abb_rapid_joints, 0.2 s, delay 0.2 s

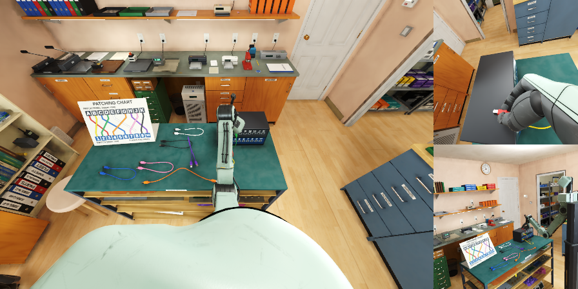R joints -28 29 102 -14 -99 115, 694 288 1074, 47 62 -63, 31 -78 -54, 0, tips 20 43 149, 22 68 150, 8 54 77, -13 52 68. Torso joints 703. Base. Head 30 52. Camera 95 38 1676, 53 31 -79, 50 -87 0
MoveAbsJ [-28.3,29.1,101.7,-14.3,-99.3,114.9], vmax, fine, tool0;
g_MoveTo 0.0;
Set_thumb [20.1,42.6,148.9];
Set_index [21.6,68.3,150.0];
Set_middle [8.3,53.8,76.6];
Set_ring [-13.4,51.7,68.0];
Set_torso [703.2];
Set_base [0.0,0.0,0.0];
Set_head [30.0,52.0];

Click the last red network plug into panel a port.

MoveAbsJ [-22.3,26.6,106.9,3.3,-104.2,121.7], vmax, fine, tool0;
Set_thumb [21.8,55.6,144.9];
Set_index [23.5,56.3,145.9];
Set_middle [8.2,53.8,75.7];
Set_ring [-13.4,51.6,67.0];
Set_head [29.9,52.0];
